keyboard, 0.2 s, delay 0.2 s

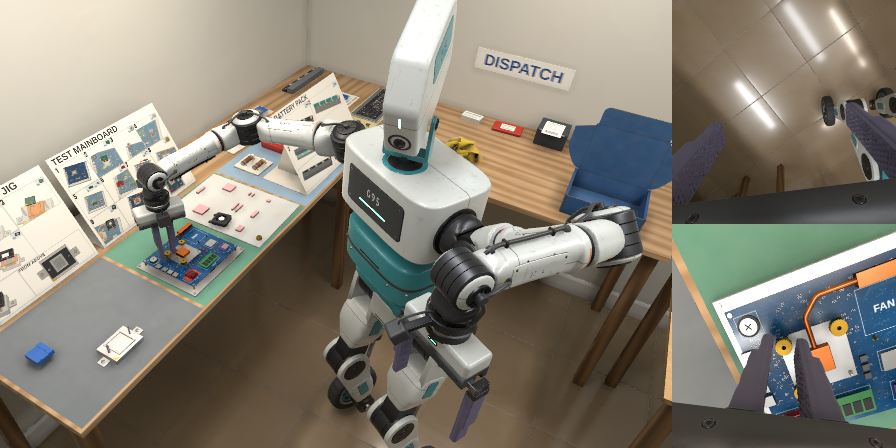R -433 1091 1158, 0 100 0, 84 0 53, 23. L 181 730 471, 0 100 0, -54 0 84, 128. Base. Camera 1146, 3 64 77, 100 -5 0

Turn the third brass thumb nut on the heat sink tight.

R> q24
